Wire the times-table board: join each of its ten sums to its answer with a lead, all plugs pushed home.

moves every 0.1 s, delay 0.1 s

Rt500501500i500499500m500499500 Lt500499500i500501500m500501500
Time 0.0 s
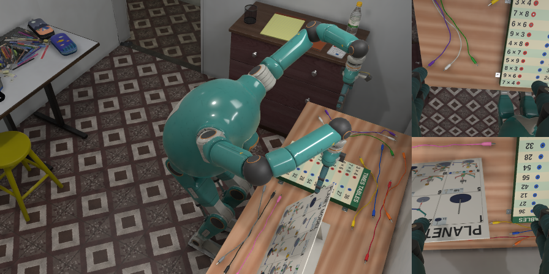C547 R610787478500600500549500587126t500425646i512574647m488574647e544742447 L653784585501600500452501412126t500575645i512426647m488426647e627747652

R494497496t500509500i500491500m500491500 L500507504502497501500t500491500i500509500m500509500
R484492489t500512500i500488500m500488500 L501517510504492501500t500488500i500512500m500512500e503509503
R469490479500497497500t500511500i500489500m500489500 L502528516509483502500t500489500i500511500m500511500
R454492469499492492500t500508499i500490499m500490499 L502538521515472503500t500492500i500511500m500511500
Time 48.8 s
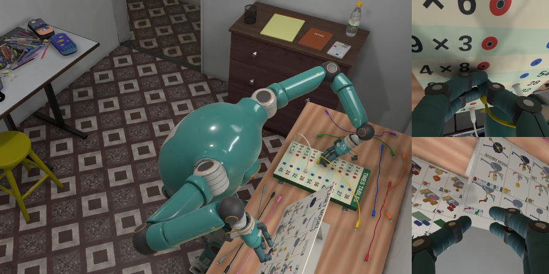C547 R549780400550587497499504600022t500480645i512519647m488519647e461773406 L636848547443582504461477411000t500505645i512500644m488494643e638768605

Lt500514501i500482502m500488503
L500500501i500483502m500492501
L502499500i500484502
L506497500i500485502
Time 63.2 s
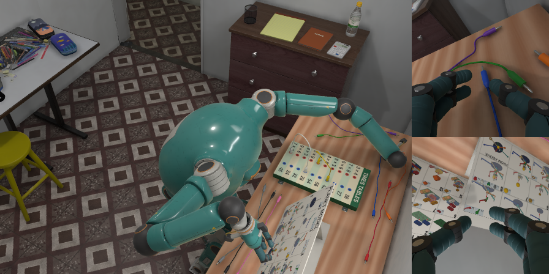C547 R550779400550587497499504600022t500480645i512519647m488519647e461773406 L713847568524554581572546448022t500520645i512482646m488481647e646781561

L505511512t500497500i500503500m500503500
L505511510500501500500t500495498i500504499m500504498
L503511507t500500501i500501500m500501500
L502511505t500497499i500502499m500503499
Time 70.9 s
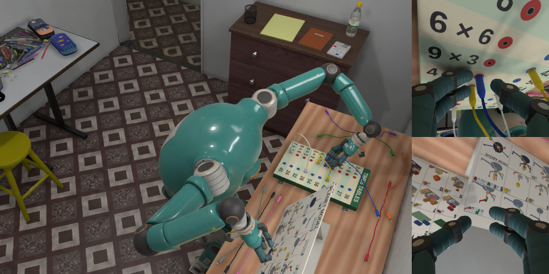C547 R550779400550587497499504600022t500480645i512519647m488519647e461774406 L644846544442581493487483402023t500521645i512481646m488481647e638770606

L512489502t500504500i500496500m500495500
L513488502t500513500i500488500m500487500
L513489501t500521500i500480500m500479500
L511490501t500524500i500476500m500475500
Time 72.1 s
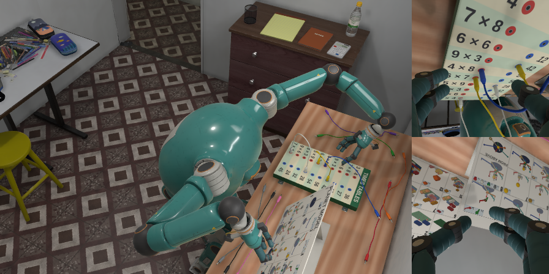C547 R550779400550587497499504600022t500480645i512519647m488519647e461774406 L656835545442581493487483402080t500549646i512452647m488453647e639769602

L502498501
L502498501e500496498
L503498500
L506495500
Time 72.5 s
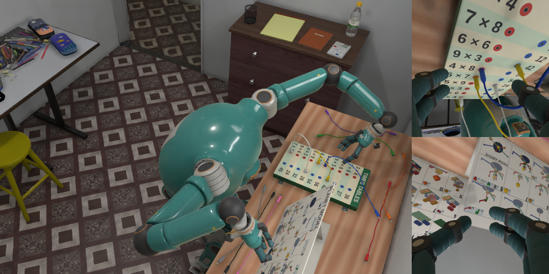C547 R550779400550587497499504600022t500480645i512519647m488519647e461773406 L657834546442581493487483402080t500549646i512452647m488453647e639768602

L510492502
L514488502
L517485502
L519483502
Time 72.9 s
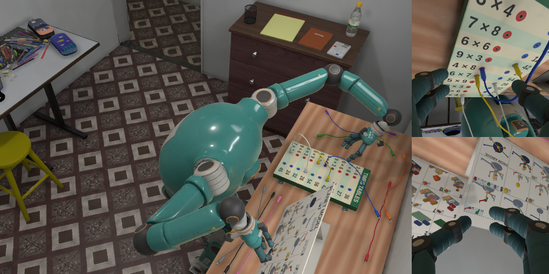C547 R550780400550587497499504600022t500480645i512519647m488519647e461773406 L661831546442581493487483402080t500549646i512452647m488453647e640767600

L520483502
L518484502
L515487502
L511490502
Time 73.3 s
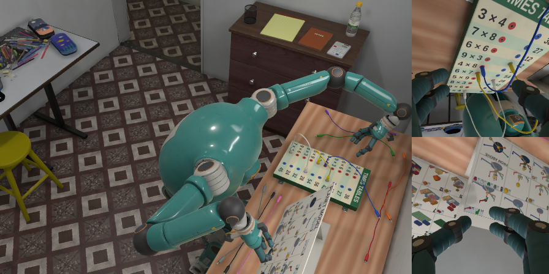C547 R550780400550587497499504600022t500480645i512519647m488519647e461773406 L669823547442581493487483402080t500549646i512452647m488453647e642767594

L508493501
hold
hold
L500500500
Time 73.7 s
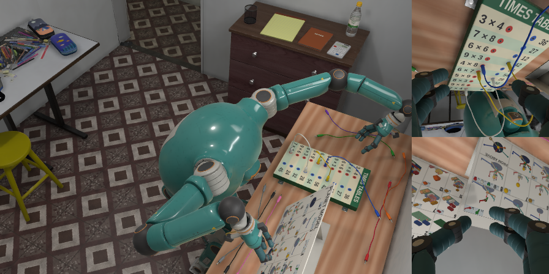C547 R550780400550587497499504600022t500480645i512519647m488519647e461773406 L673820547442581493487483402080t500549646i512452647m488453647e643767591

hold
L500498500t500496500i500504500m500504500
L499488501t500488500i500512500m500512500
L497476504501497499500i500512500
L493465507505486494500t500491500i500512500m500512500
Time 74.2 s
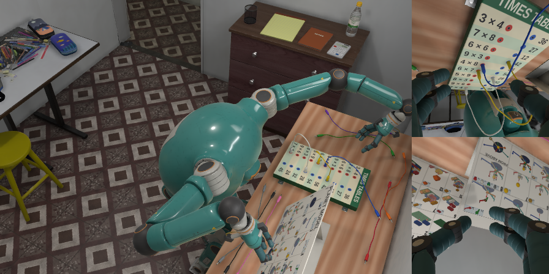C547 R550780400550587497499504600022t500480645i512519647m488519647e461773406 L673818547442581493487483402072t500545646i512456647m488456647e643766591

L489459511509475489500t500489500i500512500m500512500e477471539
L483464516509468487500t500488500i500512500m500512500
L479475520508464487500t500488500i500512500m500513500
L477485524506462489500t500494500i500504500m500504500
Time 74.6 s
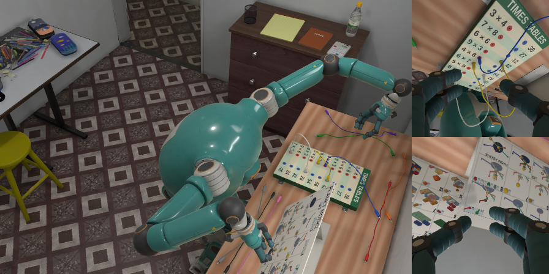C547 R550780400550587497499504600022t500480645i512519647m488519647e461773406 L668802552458590486518493402044t500531646i512471647m488471647e634756607

L476491524503461490500t500493498i500506499m500506499
L476493523501461491500t500496500i500503500m500504500
L476491523498461492500t500494499i500505499m500506499
L478484521495461493500t500486495i500511497m500512496
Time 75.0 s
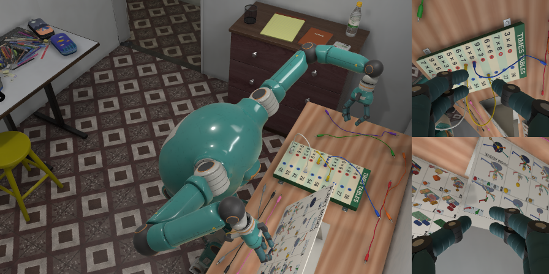C547 R550779400550587497499504600022t500480645i512519647m488519647e461773406 L659797562487596474569490428027t500522645i512478646m488479647e617760631

L481477519492461493500t500498499i500502499m500503499
L482472518489462495500t500493498i500506499m500506499
L483470517488465496500t500506503i500497502m500495502
L486476513490475498500i500497502
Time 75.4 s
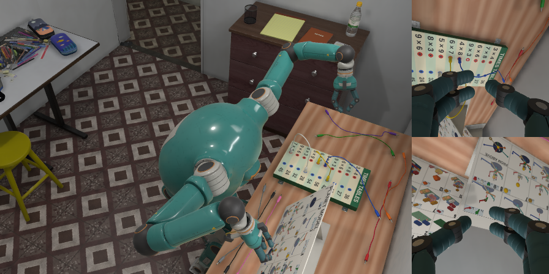C547 R550780400550587497499504600022t500480645i512519647m488519647e461773406 L651787571517591463595475480014t500515643i512484645m488486645e600770644

L491485509494485499500
L496493504497494500500
L499498501
hold
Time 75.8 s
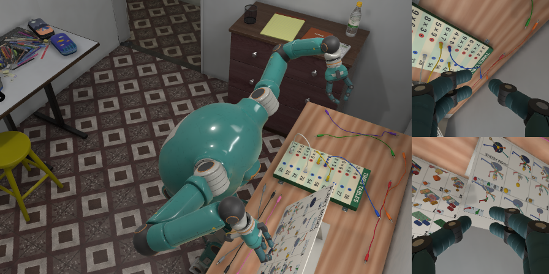C547 R550780400550587497499504600022t500480645i512519647m488519647e461773406 L647779575530586460595471508021t500519645i512481647m488482646e593774647

hold
B500502500
B501505500
B503509500
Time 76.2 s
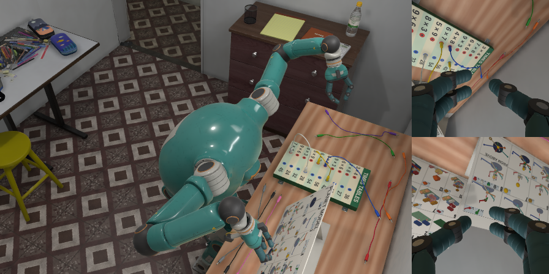C547 R550780401550587497499504600022t500480645i512519647m488519647e461773406 L647779575529587459595471508021t500519645i512481647m488482646e593774648

B504514500
B506519500
B507523500
B508526500
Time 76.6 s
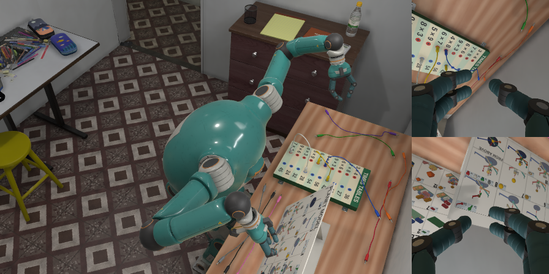C547 R555780406550587497499504600022t500480645i512519647m488519647e466773410 L652779580529587459595471508021t500519645i512481647m488482646e598774652

B509529500
B510532500
B510534500
B511536500
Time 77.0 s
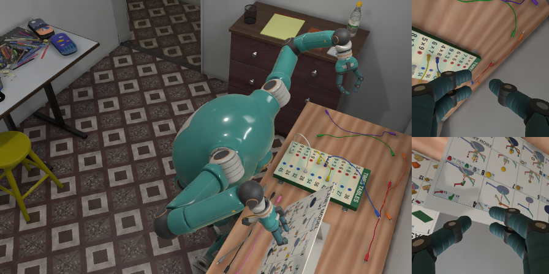C547 R565780415550587497499504600022t500480645i512519647m488519647e475773420 L662779590529587459596471508021t500519645i512481647m488482646e607774661

B511537500
B511537500
L500500500500499500500 B511536500
B510534500
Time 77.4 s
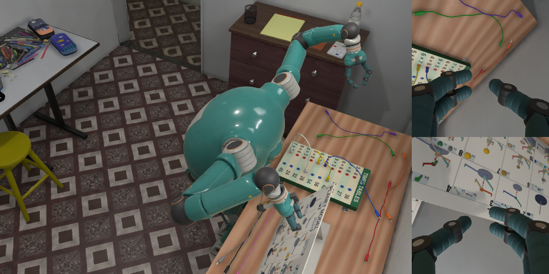C547 R577779427550587497499504600022t500480645i512519647m488519647e487773432 L675780602529587459596472508021t500519645i512481647m488482646e619774673

B510533500
B509531500
B508527500
B507524500
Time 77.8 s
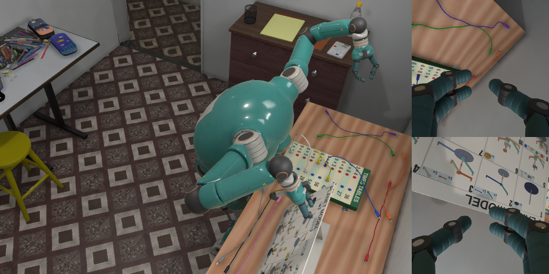C547 R588779438550587497499504600022t500480645i512519647m488519647e498773442 L685780613530587460595472509021t500519645i512481647m488482646e630773684

B506520500
B505516500
B504511500
B502507500
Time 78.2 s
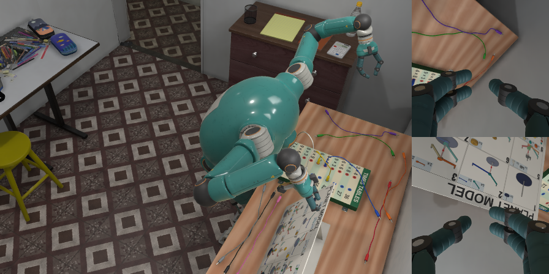C547 R594779444550587497499504600022t500480645i512519647m488519647e505773449 L692780619529587460595472509021t500519645i512481647m488482646e637773690

hold
hold
hold
hold
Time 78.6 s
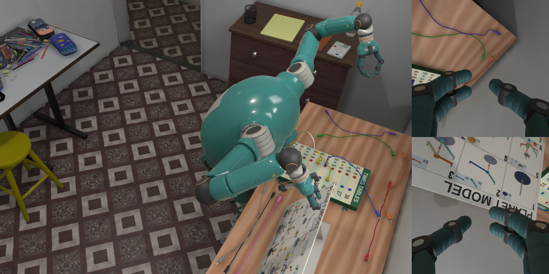C547 R595779445550587497499504600022t500480645i512519647m488519647e506773450 L692779619530587460595471509021t500519645i512481647m488482646e638773692

hold
hold
hold
R511502506498498501500e504491498
R524505514495495501500e512485494
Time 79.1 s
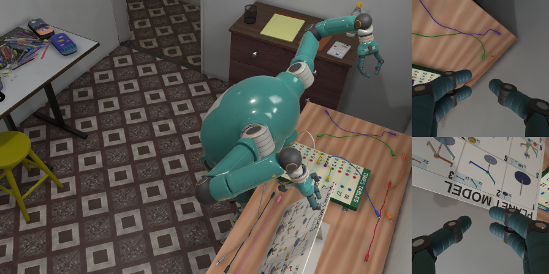C547 R595780445550587497499504600022t500480645i512519647m488519647e506773450 L692779619530587460595471509021t500519645i512481647m488482646e638773692

R538510523488490504500
R548513530481484506500
R553513532478480508500
R552511532477479509500
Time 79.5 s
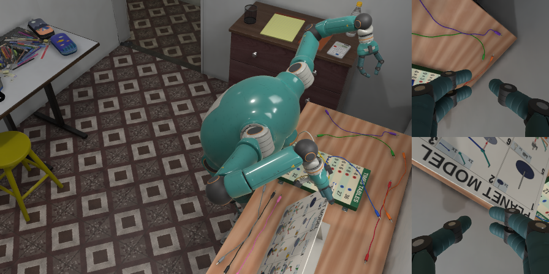C547 R610783454546588488483521596022t500480645i512519647m488519647e518764445 L692779619530587460595471509021t500519645i512481647m488482646e638773692

R550508531476478511500
R549505531476477512500e584473500
R549503531476476514500e583472512
R548503530476476516500e581475522
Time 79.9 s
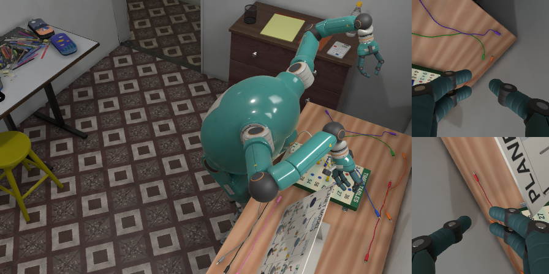C547 R633787467537588470448546572022t500480645i512519647m488519647e553751440 L692779619530587460595471509021t500519645i512481647m488482646e638773692

R547506529476476518500e577482529
R546511529477477519500e572488535
R545515528478478520500
R543520527479478521500
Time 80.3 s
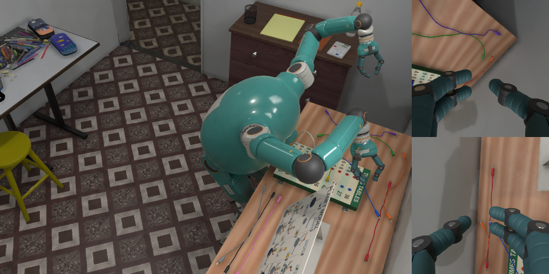C547 R653790479527583451416545530022t500480645i512519647m488519647e587743452 L692780619530587460595471509021t500519645i512481647m488482646e639774692

R539529526480478523500e554502548
R535537523480479524500e547501553
R530543519481481524500e542510550
R523551515483482525500e538521545
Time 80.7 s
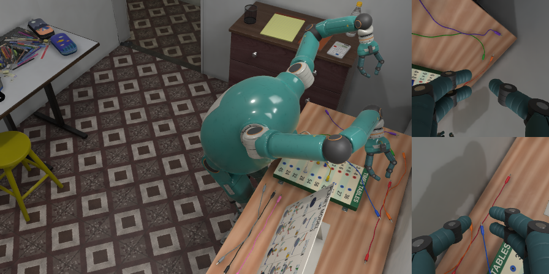C547 R671801489518573434402515490022t500480645i512519647m488519647e612743473 L692779619530587460595471509021t500519645i512481647m488482646e639774692

R517557511484484525500e533526544
R513560508485485524500e529533541
R510563505488488522500e525543533
R508561503491491518500
